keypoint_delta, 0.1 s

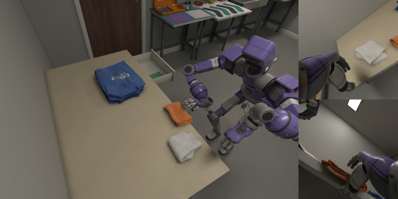R 266 892 744, -85 28 -46, -24 -96 -13, 70, tips 15 4 124, 21 89 126, 4 89 125, -13 90 122. L 404 764 429, 0 100 0, 87 0 49, 42, tips 15 -18 124, 21 -75 126, 4 -76 125, -13 -76 122. Base. Camera 1697, 1 73 69, 100 -2 0

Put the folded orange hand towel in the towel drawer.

R495500497499496499501504501t500501500m500500500r500500500 L500500500504500502496500498t500500500i500500500m500500500r500500500 B500500500
